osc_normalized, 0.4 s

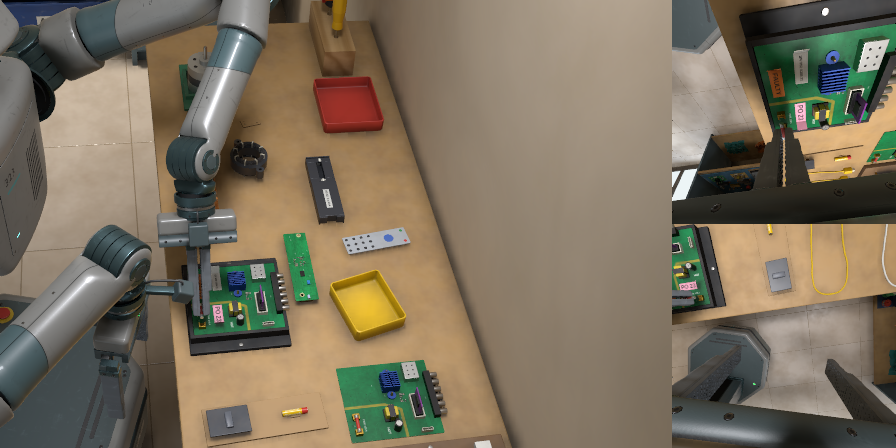R 394 -344 950, 0 0 -100, 0 -100 0, 128. L 459 -126 842, 15 -50 -85, 96 28 0, 5. Camera 670 -1150 2207, 0 68 -73, 99 11 10

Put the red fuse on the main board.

[0.000, 0.000, 0.000, 0.000, 0.000, 0.000, -1.00, 0.000, 0.002, -0.010, 0.000, 0.005, 0.003, 1.00]
